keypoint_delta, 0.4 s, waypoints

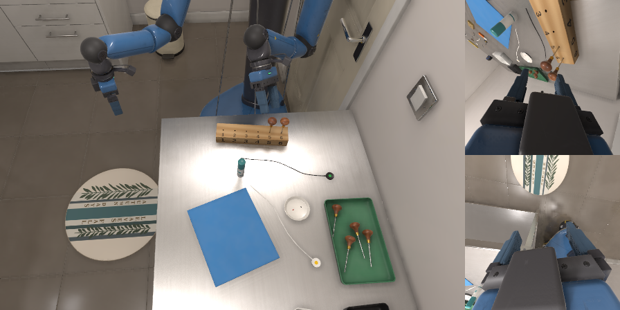R -403 870 707, -3 100 -5, -39 3 92, 94. L 143 804 638, 25 70 -67, 63 41 66, 56. Base. Camera 1757, 2 87 49, 100 -2 0

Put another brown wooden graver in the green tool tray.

L509542476500501501500502501 B500500500
